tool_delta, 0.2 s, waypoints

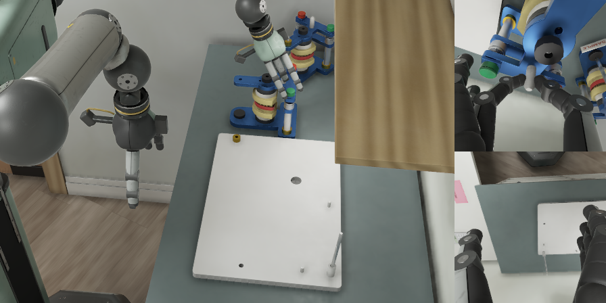R -163 844 823, 0 100 0, 9 0 100, 126, tips 0 -75 145, 23 74 147, 0 74 147, -23 74 147. L 149 1045 1380, 40 92 4, -22 6 97, 7, tips 0 13 143, 23 -78 145, 0 -12 146, -23 -78 145. Base. Camera 1223, 0 70 72, 100 0 0

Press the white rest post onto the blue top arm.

R500500500500500500500 L501500500500500500493t500497499i500499500m500506498r500500500 B500500500
